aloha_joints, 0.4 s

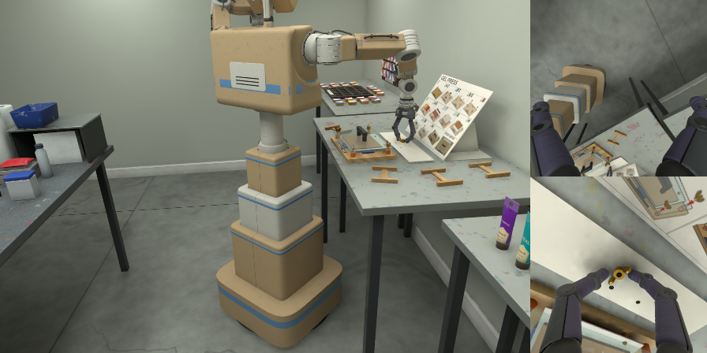R joints 92 39 -126 74 -56 10 -130, 435 -391 846, 0 0 -100, -22 -98 0, 28, tips 0 -23 146, 0 22 147. L joints 143 43 -141 90 -81 35 -47, 391 429 1130, 0 0 -100, 98 18 0, 126, tips 0 101 127, 0 -103 129. Torso joints 555. Base. Camera -1158 -1090 1412, 65 65 -40, 68 -73 -6
[2.495, 0.752, -2.453, 1.566, -1.414, 0.616, -0.813, 1.00, 0.000, 0.101, 0.127, 0.000, -0.103, 0.129, 1.603, 0.676, -2.201, 1.289, -0.974, 0.174, -2.261, 0.22, 0.000, -0.023, 0.146, 0.000, 0.022, 0.147, 0.555, 0.000, 0.000, 0.000]

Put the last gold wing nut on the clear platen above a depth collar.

[2.495, 0.752, -2.453, 1.566, -1.414, 0.616, -0.813, 1.00, 0.000, 0.102, 0.126, 0.000, -0.103, 0.129, 1.603, 0.677, -2.201, 1.290, -0.974, 0.174, -2.260, 0.11, 0.000, -0.014, 0.146, 0.000, 0.014, 0.147, 0.555, 0.000, 0.000, 0.000]
